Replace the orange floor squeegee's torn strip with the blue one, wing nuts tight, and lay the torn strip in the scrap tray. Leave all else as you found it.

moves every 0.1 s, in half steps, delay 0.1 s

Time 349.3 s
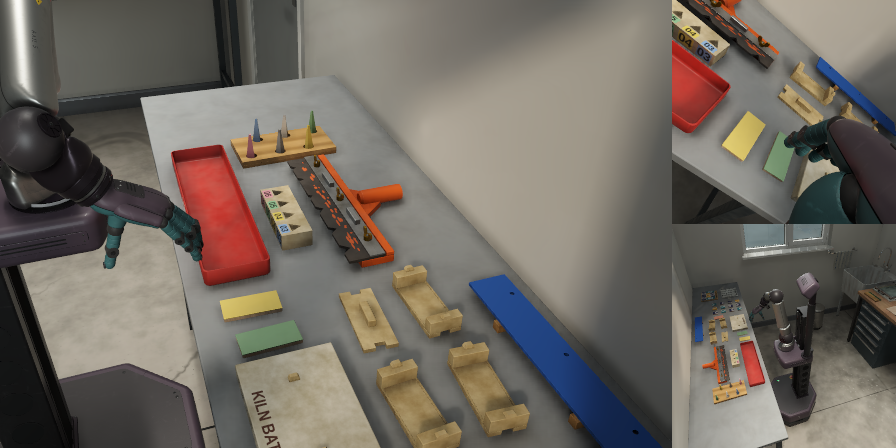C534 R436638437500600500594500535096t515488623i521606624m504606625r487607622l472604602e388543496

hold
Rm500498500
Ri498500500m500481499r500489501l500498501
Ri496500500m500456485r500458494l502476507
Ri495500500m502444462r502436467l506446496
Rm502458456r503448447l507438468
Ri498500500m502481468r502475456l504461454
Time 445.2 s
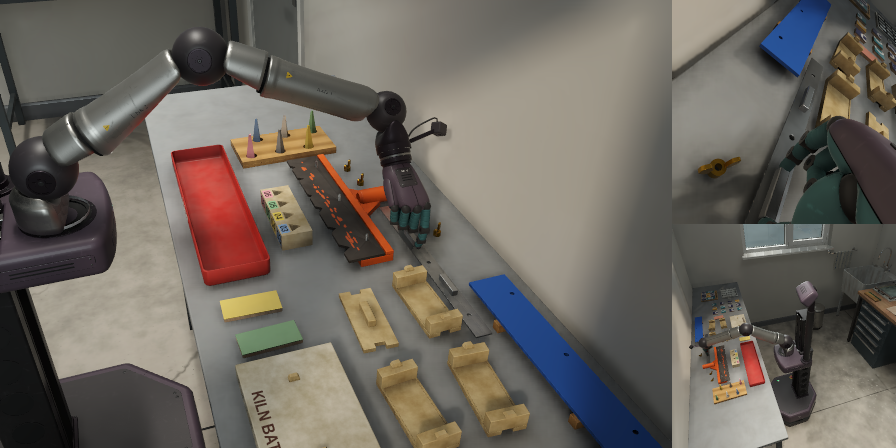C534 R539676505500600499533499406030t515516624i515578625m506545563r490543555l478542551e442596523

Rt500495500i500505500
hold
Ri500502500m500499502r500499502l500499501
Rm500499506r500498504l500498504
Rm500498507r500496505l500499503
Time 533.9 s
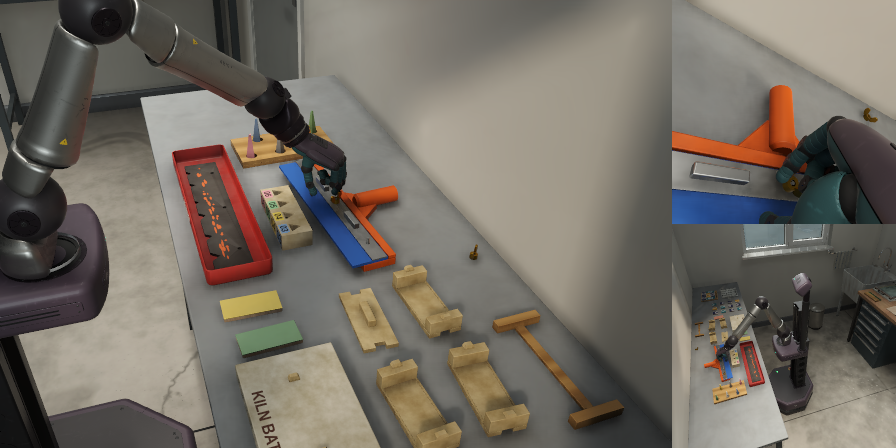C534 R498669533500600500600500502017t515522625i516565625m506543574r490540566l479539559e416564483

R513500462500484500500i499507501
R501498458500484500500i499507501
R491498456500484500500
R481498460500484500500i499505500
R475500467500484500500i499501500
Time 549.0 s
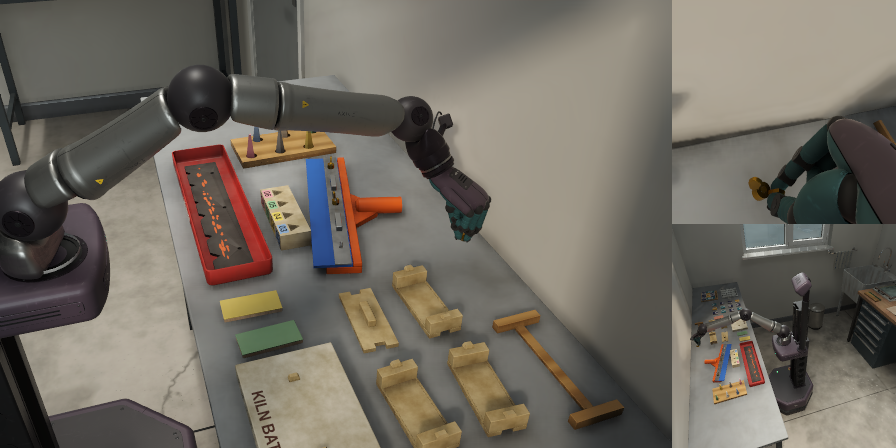C534 R558665490501600499587499450000t515540624i516554626m506545563r490542557l478542551e450595477

R354494497496526498500t502511496r500501499
R350498497496528498500
R350498497496528498500e410424518
R352498497496528498500e414434516
R356500497496526498500e418444512
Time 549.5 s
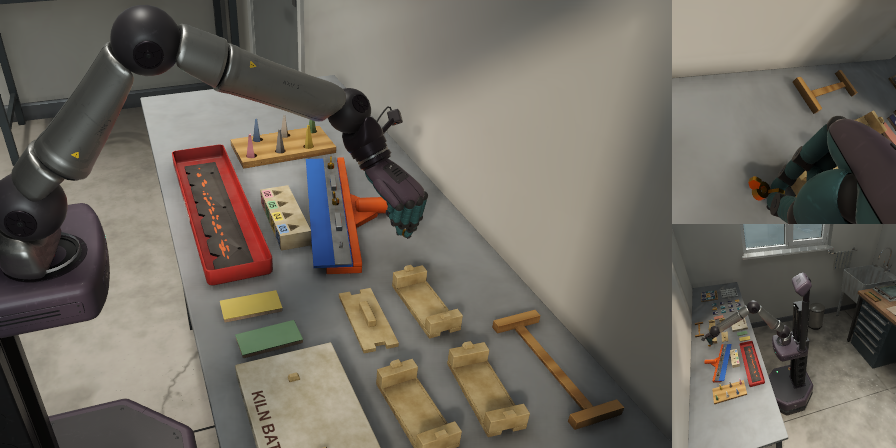C534 R527664490503600496575495434000t515540624i516554626m506545563r490543556l478542551e429572481

R366500497496524500500
R384500498496520500500
R408502498496516500500
R434506497496512500500
R454510499498510502500
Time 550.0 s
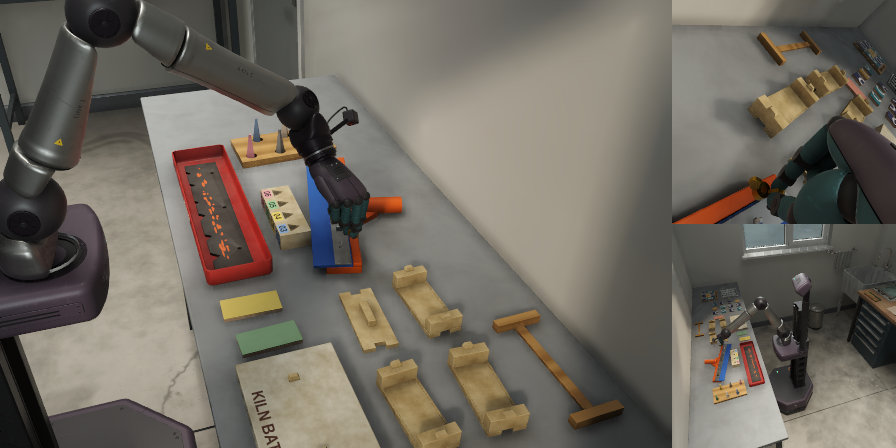C534 R506664490504600493566492425000t515540624i516554626m506545563r490543556l478542551e416565483

R472508499
hold
hold
R498500498
hold
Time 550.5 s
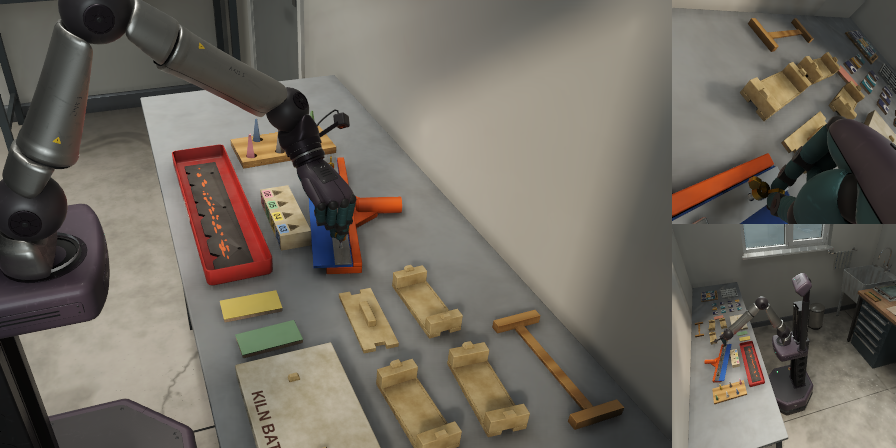C534 R503665490502600492564492423000t515540624i516554626m506545563r490543556l478542551e415564484

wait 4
R500500498
hold
hold
R498502498
R496504498502502498500
R496506498
hold
R498506498
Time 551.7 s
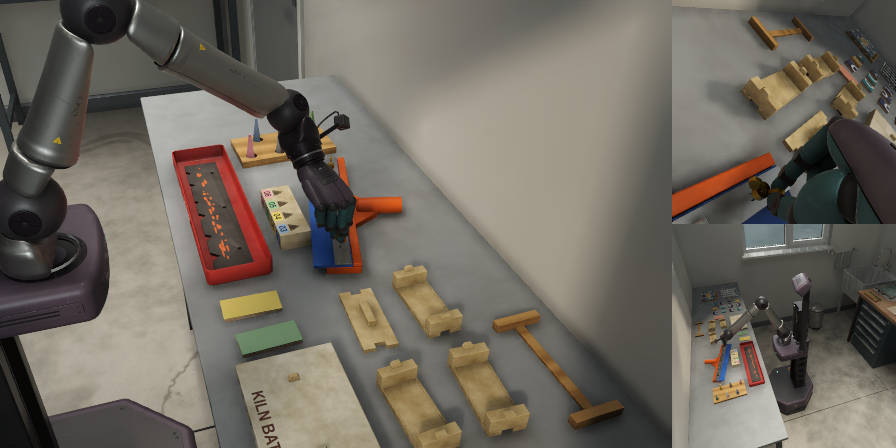C534 R503666490503600493563493423000t515540624i516554626m506545563r490543556l478542551e416564484

R498506498
R498508498
R498508498
Rt503511496i502488495
hold
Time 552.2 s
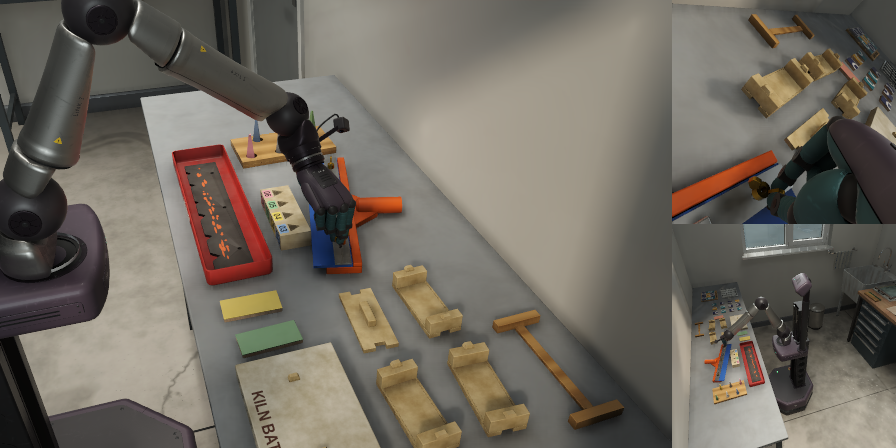C534 R503668490503600493563493423000t515540624i516554626m506545563r490543556l478542551e417565484

hold
hold
R498500498
R498502498
R498504498
R500504498500502500500
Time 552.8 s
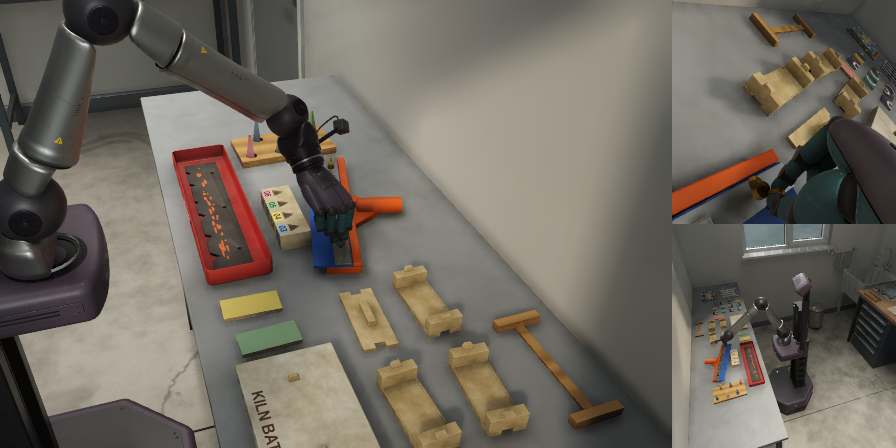C534 R503668489503600493563493423000t515540624i517553625m506545563r490543556l478542551e417565484

R498504500500514500500
R498502502500530500500
R496500502500542500500
R496500504500546500500t502508497i501491497
R496500504500536500500t501503499i500497499
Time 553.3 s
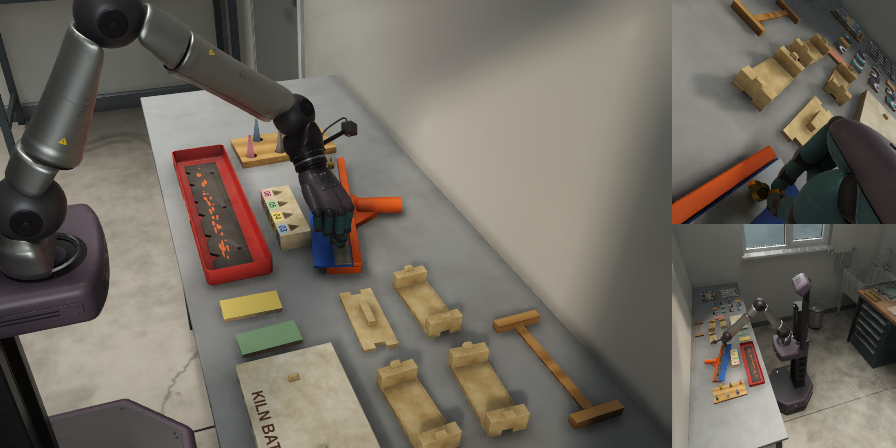C534 R503669490502600493551493414000t515540624i517553625m506545563r490543556l478542551e419567486

Rt500499500i500501500
Rt501496500i500503499
Rt501494500i500504499
Rt500493500i499506499m500498503r500500503l501498503
R498498498t500496500i499506500m500497505r500499503l500499503
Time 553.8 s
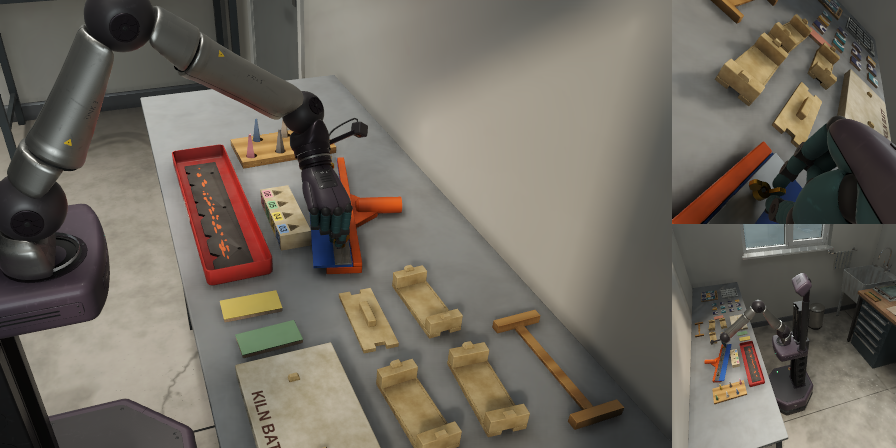C534 R502669490501600492539492408002t515534624i516558625m506544563r490542556l478542551e422569488

Ri499503501m500500506r500498507l500499504
R498496498t500493501i499507501m500500504r500499504l500499502
R498490498t500490500i500509500m500500503r500499503l501497504
R498482500500498500500t500491500i500508500m500500502r500500502l501498503
R498476508502484500500m500500502r500500502l501499503
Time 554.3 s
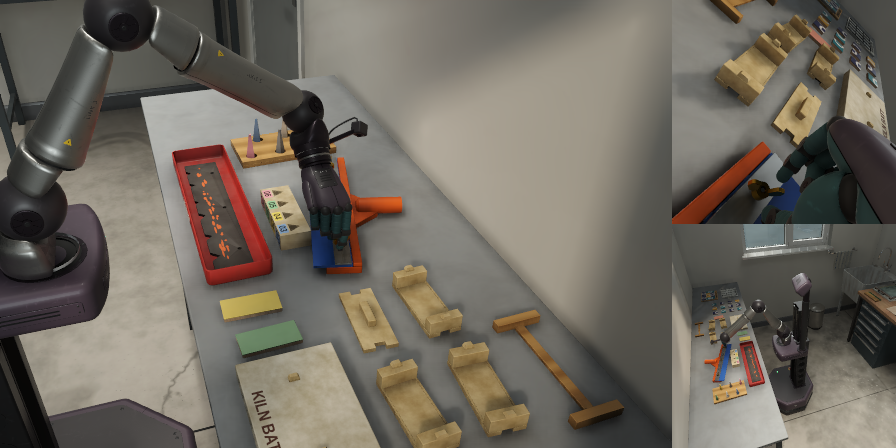C534 R502668490501600492540492409017t515524624i515569625m507543570r490540563l478538557e421568488

R496474518506470500500m500500502r500500502
R493480530508458502500m500500502r500500502
R493488538508452502500m500500502r500500502l500501501e470478475
R493498542508448502500m500500502
R493506540508450502500m500501502
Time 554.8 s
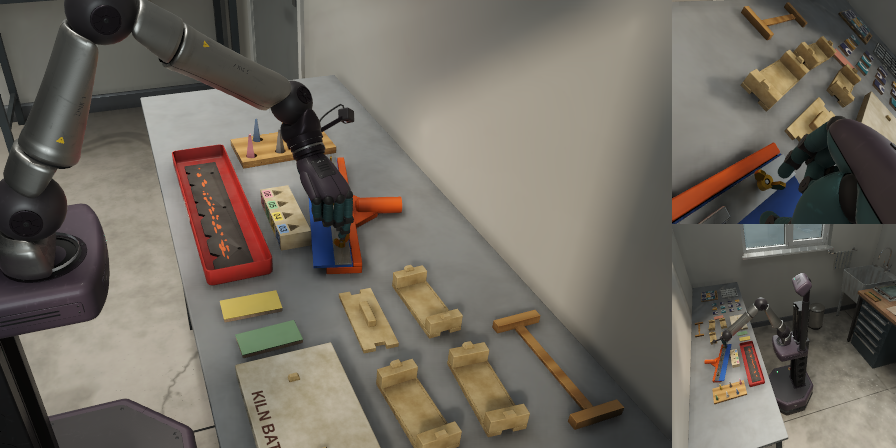C534 R501665496501600497561497421019t515522624i515571626m507543573r490541566l479539559e416564485

R493516532506460502500
R496524518504472502500
R504520504502480500500
R512514494502486500500
R516504482502488500500
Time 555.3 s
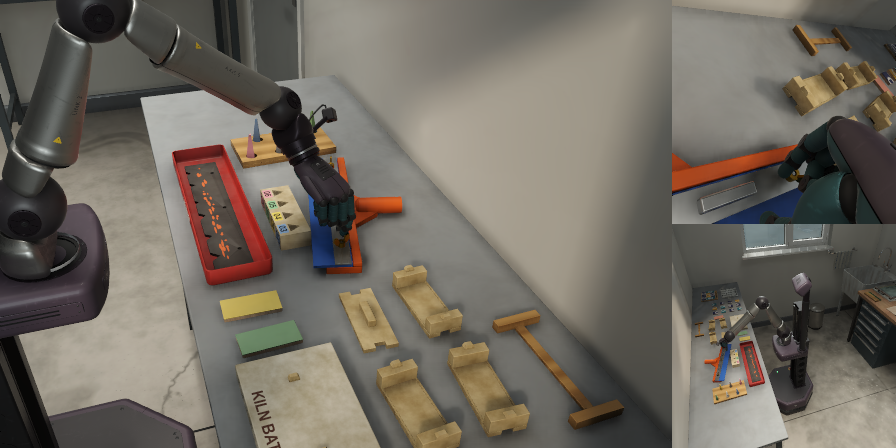C534 R501669500501600499576499436019t515522624i515570625m507544574r490541566l479539559e415564483

R519502472500488500500
R513500464500488500500i499503500
R505500460500488500500
R493500462500488500500i499504500
R483500464500488500500i499504500
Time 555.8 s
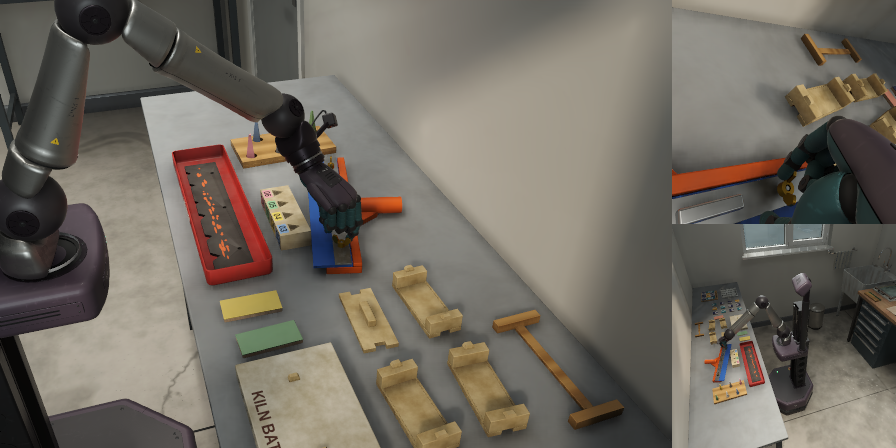C534 R504669495500600500582500442019t515522624i515569625m507544574r490541566l479539559e415563480

R473498469500488500500
R466500475500488500500i499504500
R462498487500488500500
R460500499500488500500i499500500
R464500511500488500500i500498500
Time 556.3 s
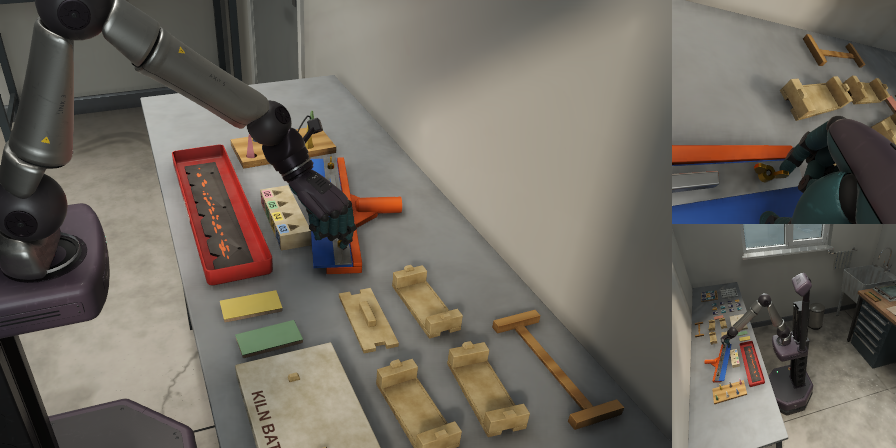C534 R498669491501600500586499449022t515522624i515576625m507544574r490541566l479539559e409561478

R472500521500488500500i500496500
R481498528500486500500i500495500
R491500532500486500500i500494500
R503500532502484500500i501493500
R513500528502484500500i502492500
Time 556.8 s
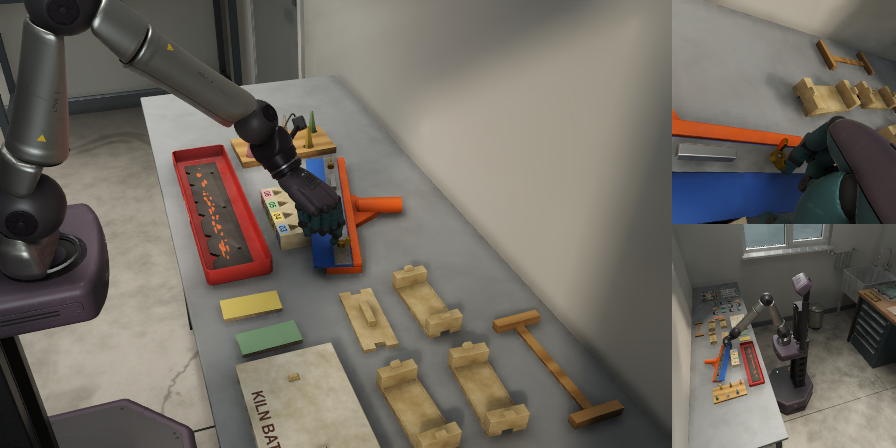C534 R495669495501600499590499456022t515522624i514576626m507544574r490541566l479539559e407560478

R524498522502484500500i502492499
R530498513500484500500
R534498501500484500500i501499500
R532500489500484500500i500502500
R527500475500486500500i500504501
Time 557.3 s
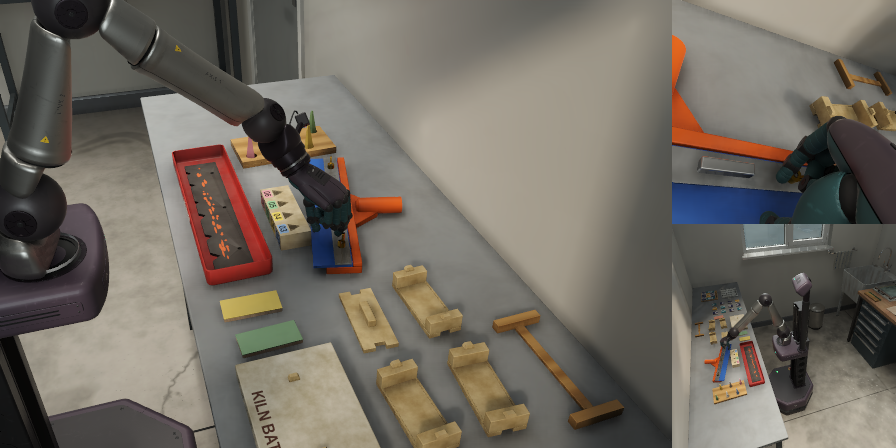C534 R500669498500600500594500467016t515522624i516565625m507544574r490541566l479539559e410561478

R521500466500484500500i499506501
R511500460500484500500i499508501
R501500458500484500500i499508501
R489498460500484500500i499507501
R479498462500484500500i499506500
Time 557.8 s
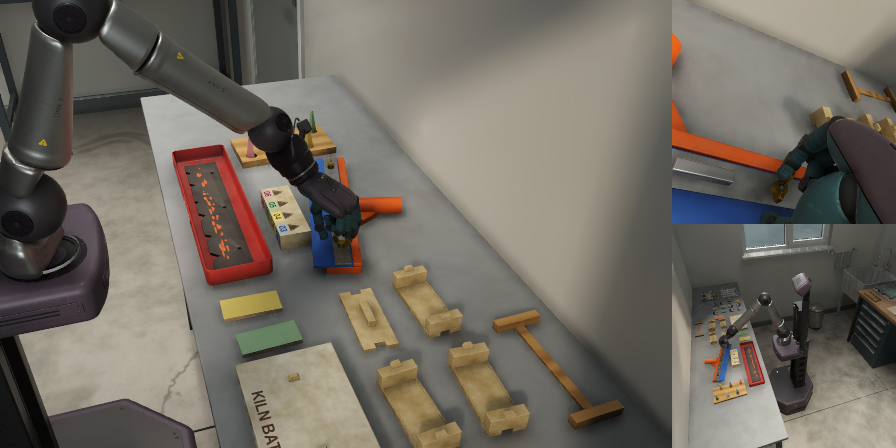C534 R502669492500600500597500477020t515523624i516572626m507544574r490541566l479539559e410561474

R471498469500484500500i499504500
R466500479500484500500i499501500
R472500487i499498500
Ri499496500
Ri500495499
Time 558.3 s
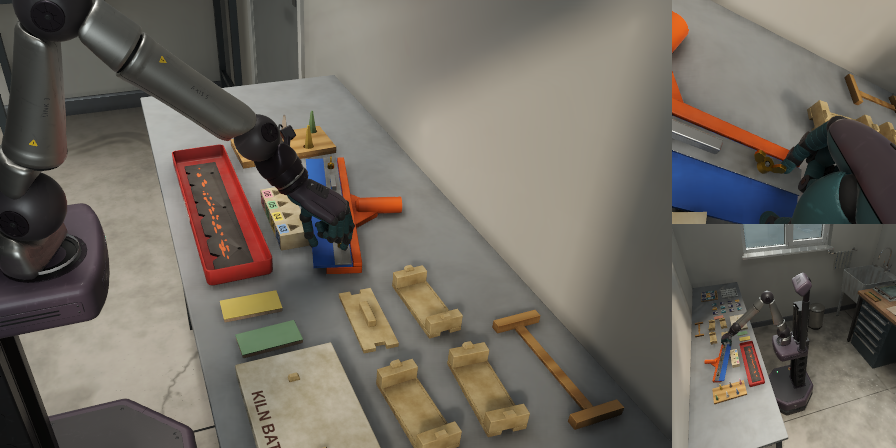C534 R498669488500600500599500486023t515522624i514577626m507544574r490541566l479539559e406559471

Ri500494499
Ri501493499
hold
Ri501494500
Ri500494500
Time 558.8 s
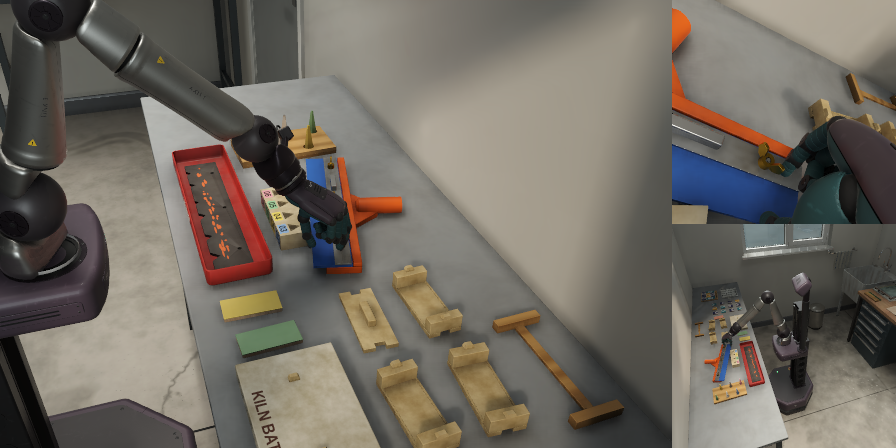C534 R498669488500600500599500486021t515522624i515573625m507544574r490541566l479539559e406559471

R496498500500498498500
R488498504500494498500i500495499
R478498510500488500500i501496499
R474498517500484500500
R478500522500482500500
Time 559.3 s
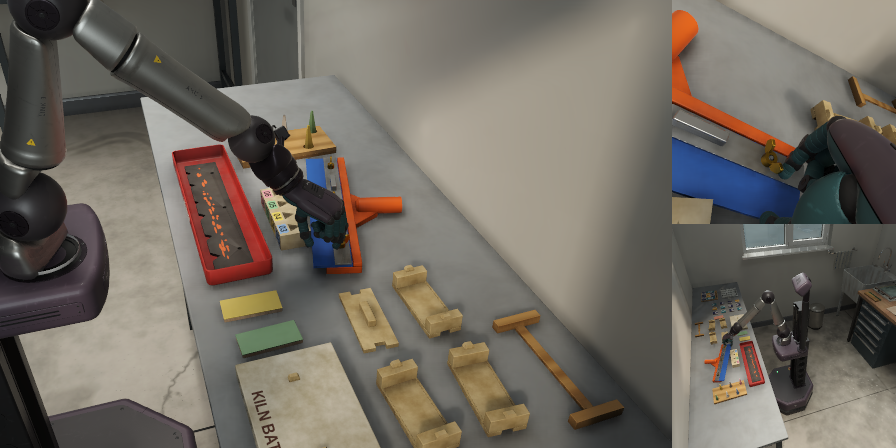C534 R495669489500600500600500491019t515522624i515570625m507544574r490541566l479539559e404558471

R487500528500482500500
R499500530500482500500
R509500528500482500500i501499500
R520498522500480500500
R528500515500480500500
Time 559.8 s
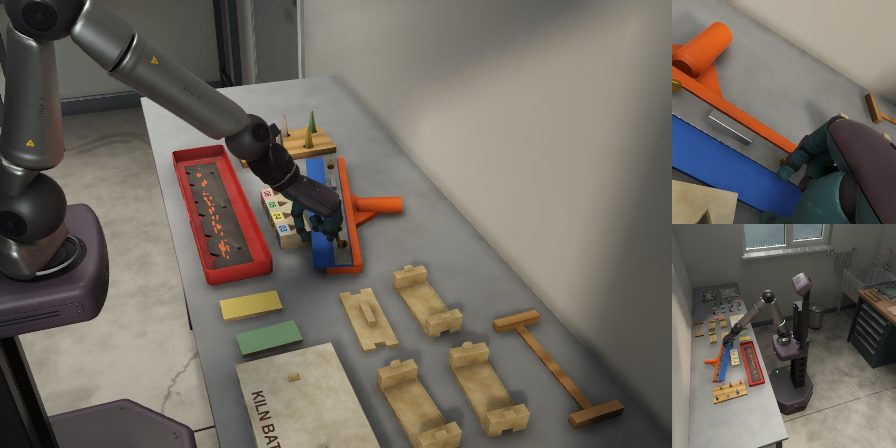C534 R495669494501600499600499503018t515522624i516567625m507544574r490541566l479539559e405559469

R532500505502480500500i500503500
R534500493502480500500
R532500481502480500500i499506501
R527500471500480500500i499506501
R519500464500480500500i499507501
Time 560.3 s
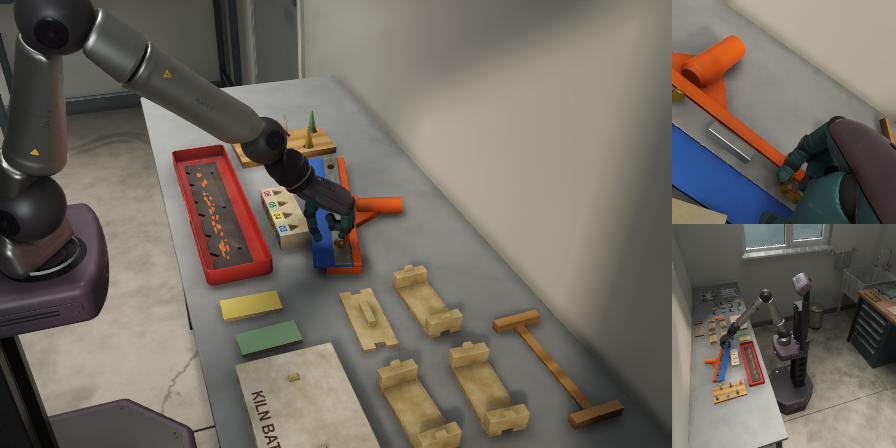C534 R501669494500600500599500517018t515523624i516569625m507544574r490541566l479539559e410562461

R509500458500480500500i499506501e508522420
R499498456500480500500e500522416
R487500458500480500500
R477498464500478500500
R469500473500478500500i499498499
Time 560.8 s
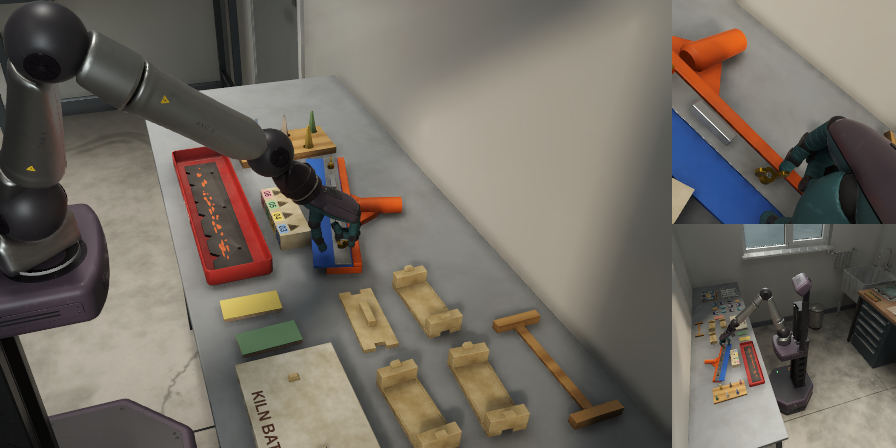C534 R501669487500600500595500530022t515523624i515576626m507544574r490541566l479539559e410566446

R464500483500478500500i499497499
R464500497500478500500i499495499
R468500507500478500500i500494500
R476500518500478500500i501493500
R483498526500478500500i501493499
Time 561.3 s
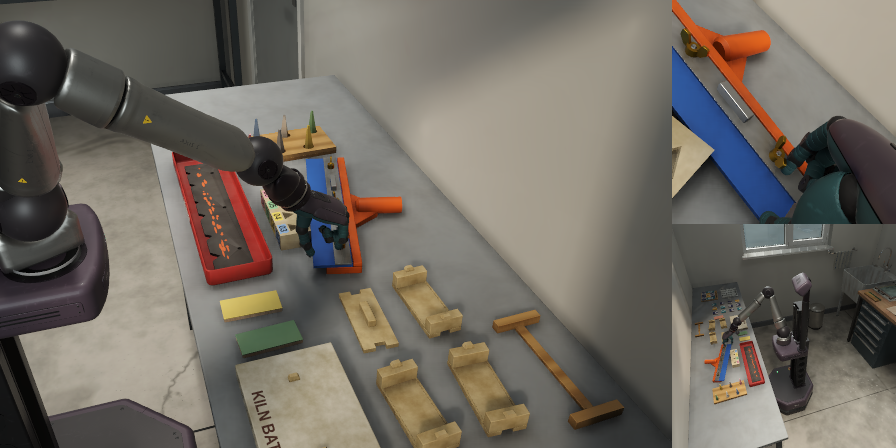C534 R496669486501600500590500544022t515522624i514575626m507544574r490541566l479539559e407568436

R493500530500476500500i501493499
R503498532500476500500i501494499
R515500528500476500500i501497500
R526500523500476500500i501500500
R532500511500476500500i501503501
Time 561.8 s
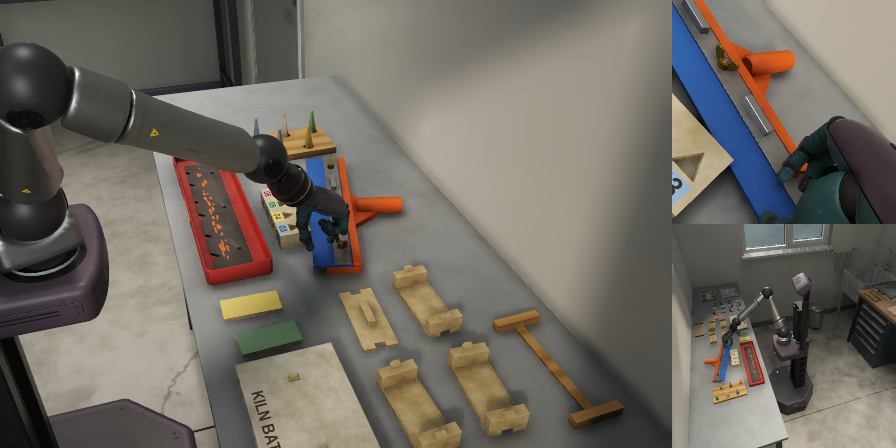C534 R496669490501600500583500556017t515522624i515565624m507544574r490541566l479539559e410572432

R536500501500474500500i500505501
R536500489500474500500i500507501
R534498481500476500500i499508501
R522490484500484500500i499508501
R510480494t500505500i498500501
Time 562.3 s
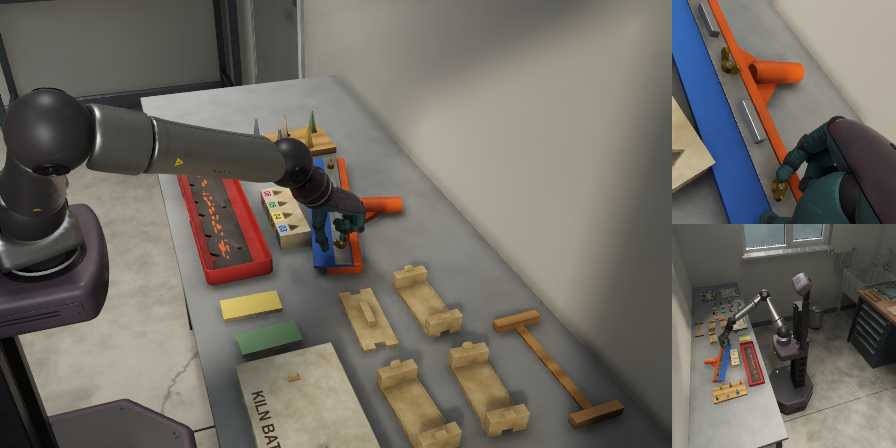C534 R503669490500600500571500570019t515523624i516571625m507544574r490541566l479539559e418585421

R502478502i499501500
R504480506
R506484508t500504500
R508490508
R504500506t500503500
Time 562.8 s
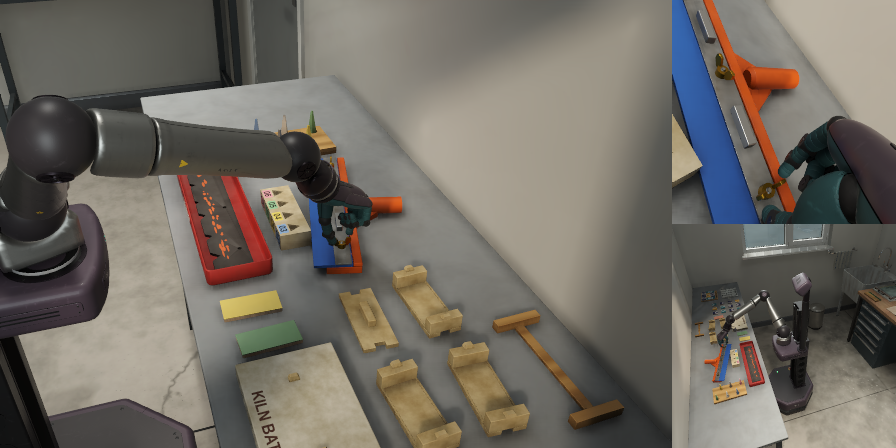C534 R504666491500600500571500571014t515528624i515572625m507544574r490541566l479539559e418585421

R502512504t500503500
R500520502t500501500i500497500m500500499
R498524502500506500500t500502499i500495499m500500497r500500498l500500498
R498518502500536500500t500501500i500490500m499500500r500499500l501500500
R496512502500570500500t500502500i500498500m499500500
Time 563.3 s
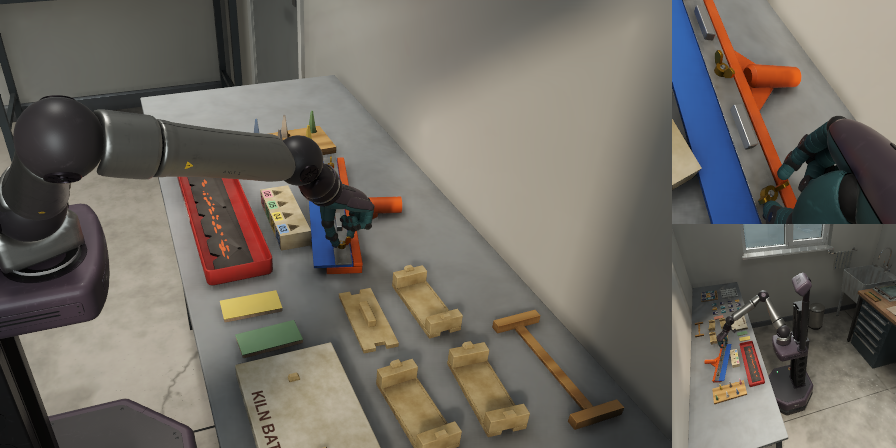C534 R505669491500600500572500570009t515532624i515568625m507544573r490541565l478539558e420585422

R496504502500594500500t500503500i500499500m500500499r500500498l500500499
R498498500500600498500t500505499i500498499m500500497l500500498e460386705
R500490498500598496500r500500497e464416691
R500490498500596496500m500500497r500501498l500501498e471446669
R500488498500602496500r500501498e481468648
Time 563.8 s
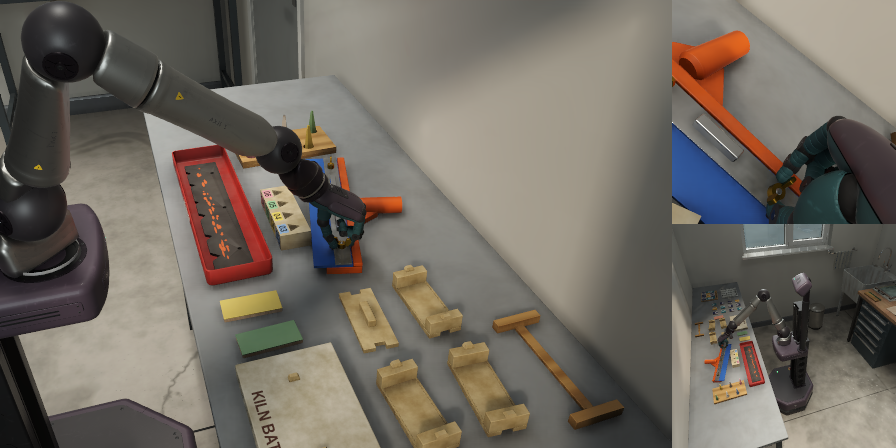C534 R505671492498600500599502512005t513534624i516565625m506544570r490540563l479539557e414564458

R500488498500610496500m500500498l500501498
R502490498500622496500
R502492496500634496500r500500499
R502492496498644496500
R500494498498648498500
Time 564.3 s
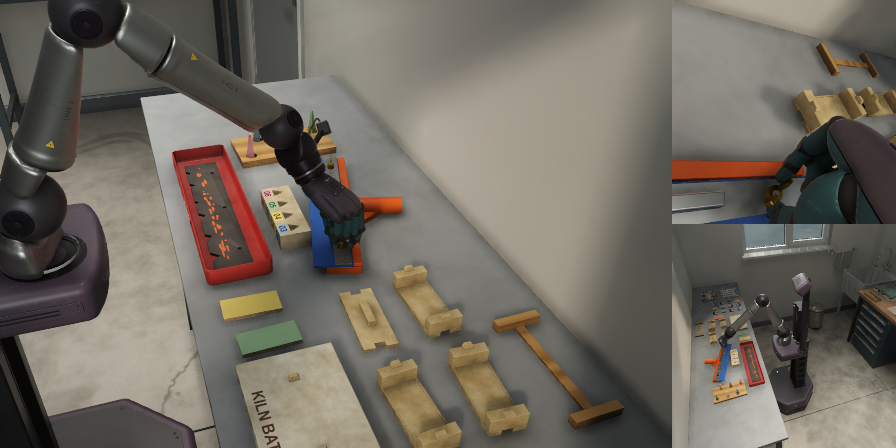C534 R505670492500600501578501437006t512533624i516564625m506544568r490541561l478540555e417564479

R498494498498624498500
R496496500498580500500
hold
hold
hold
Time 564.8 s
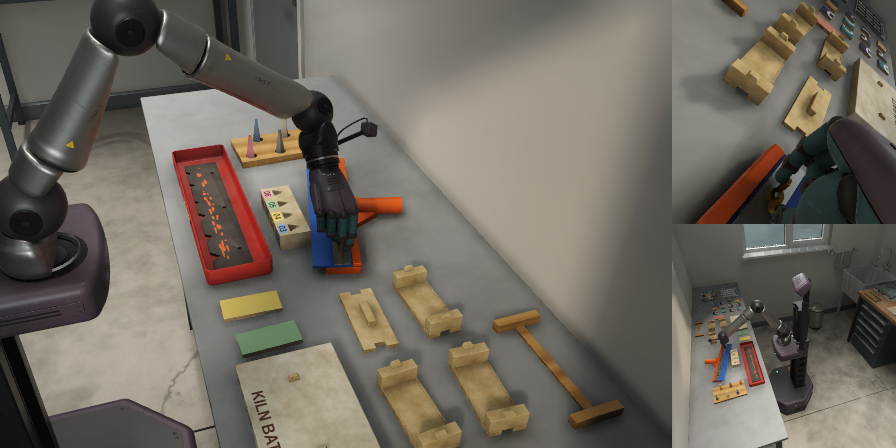C534 R505670492501600500534499406006t507533623i517565625m506544568r490541561l478540555e424570487

hold
R498496498500496500500
R498496498500458500500t508503500l501500501
R498494498500420500500t508500501i499500500m500500502r500500502l501499502
R498484498500420500500t507496501i499501500m500501503r500499505l500499504
R498470500500446500500t505491500i499506500m500501504l500499504
